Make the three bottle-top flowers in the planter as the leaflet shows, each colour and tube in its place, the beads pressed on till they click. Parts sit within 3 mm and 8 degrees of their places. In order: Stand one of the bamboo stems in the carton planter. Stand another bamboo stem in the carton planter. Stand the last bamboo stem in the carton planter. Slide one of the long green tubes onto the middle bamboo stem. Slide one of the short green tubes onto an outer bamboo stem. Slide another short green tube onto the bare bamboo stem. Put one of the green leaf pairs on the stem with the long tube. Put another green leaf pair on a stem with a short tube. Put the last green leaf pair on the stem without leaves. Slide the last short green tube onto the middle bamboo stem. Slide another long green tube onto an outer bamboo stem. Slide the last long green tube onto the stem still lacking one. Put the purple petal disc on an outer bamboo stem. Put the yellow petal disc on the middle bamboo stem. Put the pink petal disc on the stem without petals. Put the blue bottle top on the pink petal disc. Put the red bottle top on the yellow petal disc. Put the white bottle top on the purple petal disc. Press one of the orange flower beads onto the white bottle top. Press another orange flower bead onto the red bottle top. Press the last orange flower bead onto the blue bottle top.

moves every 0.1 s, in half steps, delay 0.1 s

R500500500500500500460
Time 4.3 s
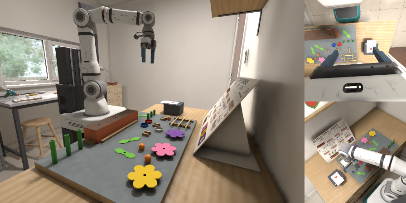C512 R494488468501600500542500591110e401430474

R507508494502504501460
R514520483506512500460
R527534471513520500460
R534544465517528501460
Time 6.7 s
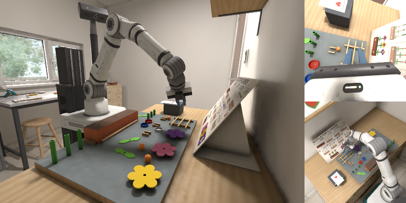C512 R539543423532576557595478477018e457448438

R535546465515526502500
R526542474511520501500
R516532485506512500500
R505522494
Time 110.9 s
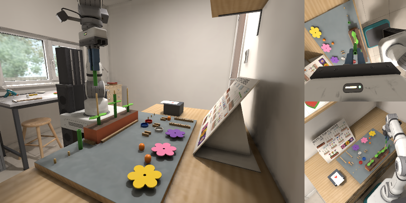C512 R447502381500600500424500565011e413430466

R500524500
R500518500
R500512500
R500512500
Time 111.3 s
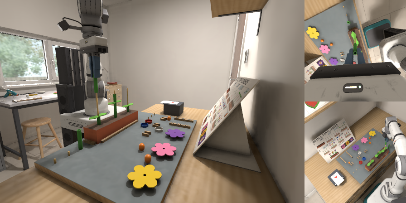C512 R447507381500600500424500565011e413430465

hold
hold
hold
R501520502
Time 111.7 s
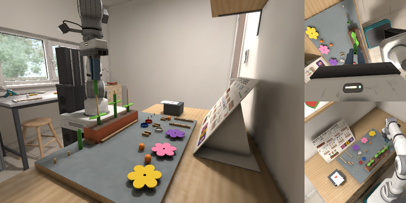C512 R447509381500600500424500565011e413430464

R502542501
R502566501
R502576499
R500572500
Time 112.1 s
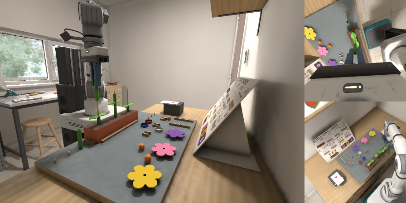C512 R448516381500600500424500565011e414430463

R500556500
R501536502
R500518500
R500506500
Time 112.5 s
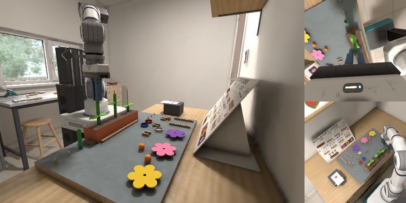C512 R448529381500600500424500565011e416431458

hold
R500500500
hold
R500500500500500500513
hold
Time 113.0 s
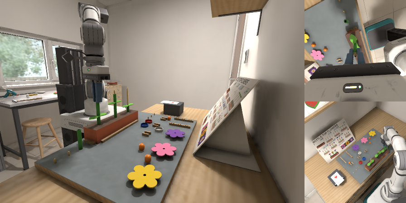C512 R448529381500600500424500565011e416431458

hold
hold
R500496500
R500476500
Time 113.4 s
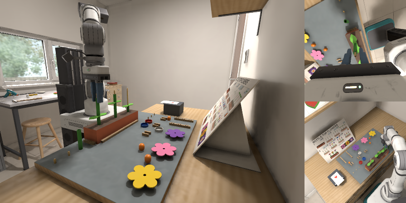C512 R448529381500600500424500565024e416431458

R500452500
R498434499
R496434493
R488474472
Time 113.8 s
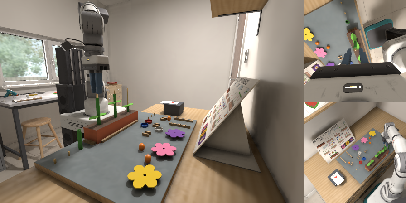C512 R448519380500600500424500565024e415430461

R481524449
R475564436
R474576435
R474578441
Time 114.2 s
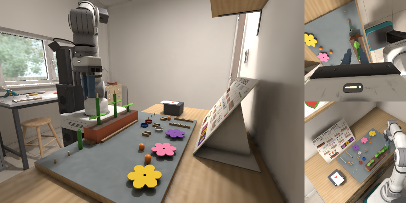C512 R444525370500600500424500565024e416431454

R476576447
R484566459
R488550474
R494532487
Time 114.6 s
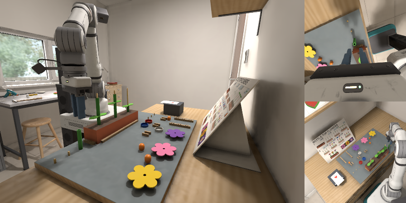C512 R440539360500600500424500565024e419436439

R499518496
hold
R501502502
hold
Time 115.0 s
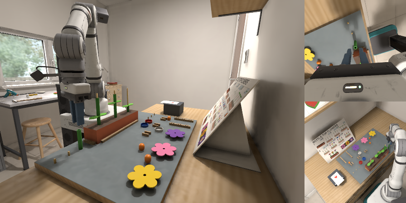C512 R439543359500600500424500565024e419437436

hold
R500518500
R498534501
R500542500500498500500
R500536500
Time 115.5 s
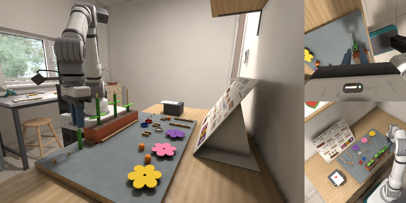C512 R439547359500600500424500565024e420437435

R500526500
R500514500
R500504500
hold
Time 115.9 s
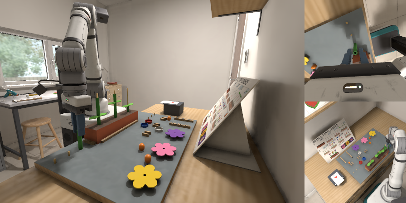C512 R439552359500600500424500565024e420439432

R500500500500500500484
hold
hold
hold
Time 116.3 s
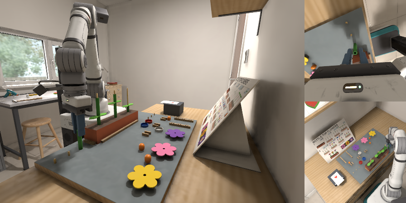C512 R439552359500600500424500565018e420439432

hold
hold
hold
R500500500500500500495
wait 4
R500474500
R500444500
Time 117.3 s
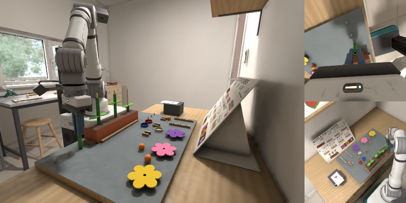C512 R439552359500600500424500565011e420439432

R500414500
R501398502500496500500
R502390508500494500500
R507390517500492500500
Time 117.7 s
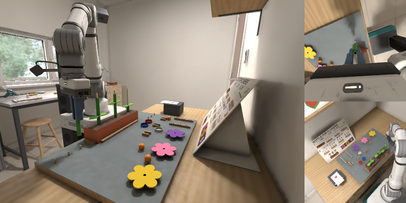C512 R439537359500600499423500564011e418435439

R512394528502492499500
R520398540502492499500
R525408557500492500500
R531420570500490500500
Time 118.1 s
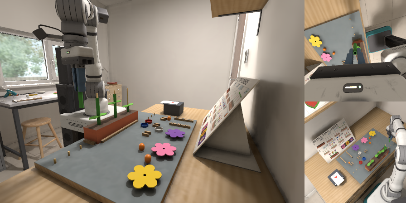C512 R442514365500600500420500559011e416432451

R536436581502490499500
R541448588502492499500
R545460595502492499500
R546470599502492499500
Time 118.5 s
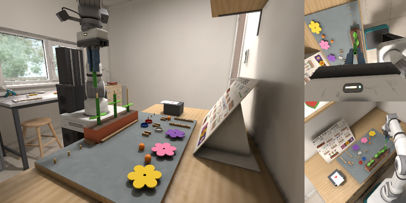C512 R449500381500600499416501554011e413430466

R546476601502492499500
R546478601502494499500
R545480603502494499500
R546482601502492499500
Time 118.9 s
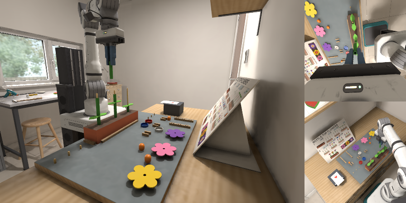C512 R458494402500600499413500549011e406429479

R546490599502492499500
R543500589502492499500
R528522560
R515538529501496498500
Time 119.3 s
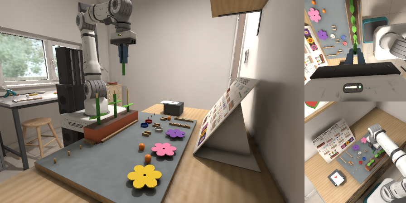C512 R467492422500600499410500544011e398431484

R505536509
R503522503
hold
hold
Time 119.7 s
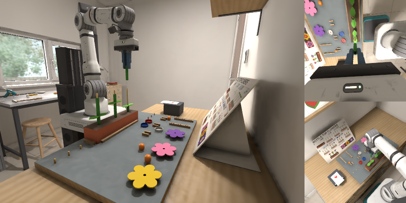C512 R469498426501600500410501543011e396431484

hold
hold
R499516498
R498532499499500502500
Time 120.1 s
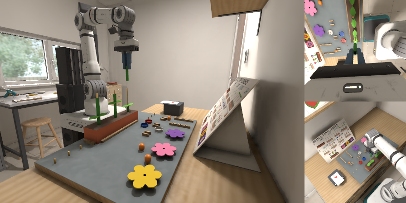C512 R469499426501600500410501543011e397431484

R498538501
R500532500
R500524500
R500516500
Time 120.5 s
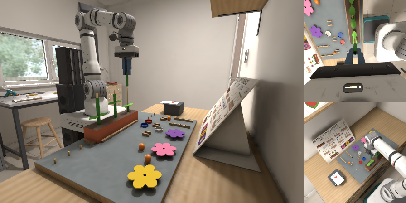C512 R469506426500600499410500543011e397430483

R500512500
R500512500
hold
hold
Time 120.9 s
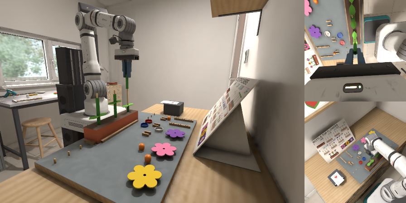C512 R469509426500600499410500543011e398430483

hold
R500520500
R502544501
R502566501
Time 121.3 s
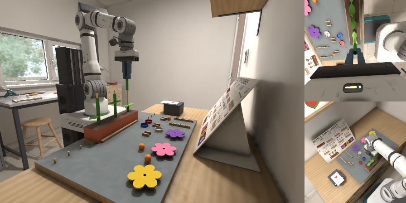C512 R469511426500600499410500543011e398430483

R502576501
R500570500
R500556500
R500534500
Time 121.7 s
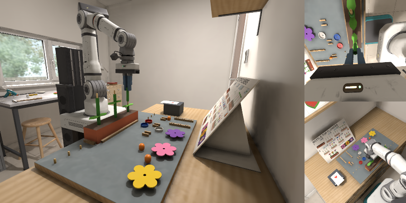C512 R469526426500600500410500543011e402430479

R500518500
R500508500
hold
hold
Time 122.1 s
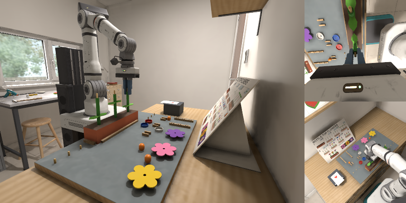C512 R469530426500600499410500543011e404429478

R500500500500500500513
hold
hold
hold
R500486500
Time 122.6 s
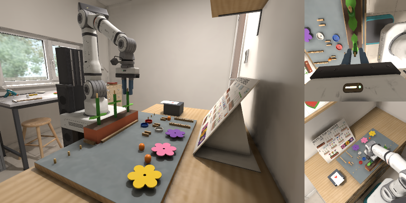C512 R469530426500600499410500543024e404429478

R500462500
R500434500
R503410497
R521420486
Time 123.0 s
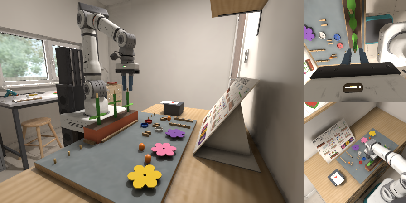C512 R469522426500600499410500543024e401430480

R546456466
R567502451500500500540
R575538444500500500540
R573556445500500500540
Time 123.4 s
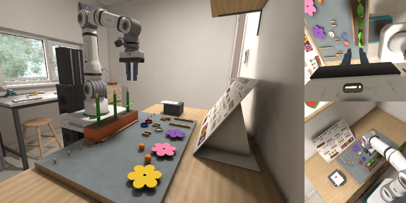C512 R477512420500600499410500543024e407429476

R573564445500500500540
R574566447499500498540
R574568447499500498540
R574568447499500498533
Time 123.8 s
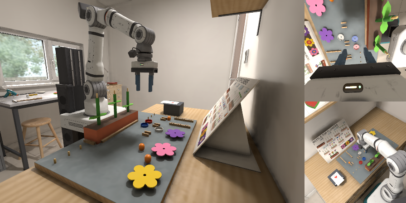C512 R493524409500600500410500543057e425431462

R574568447
R574566447
R573566445
R570566448
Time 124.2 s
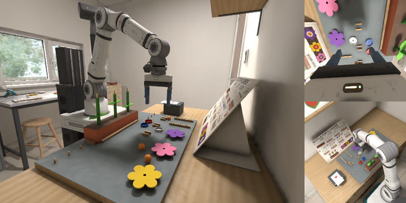C512 R508538398500600500410500543090e442438448

R567564451
R557558460
R542552471
R524538482
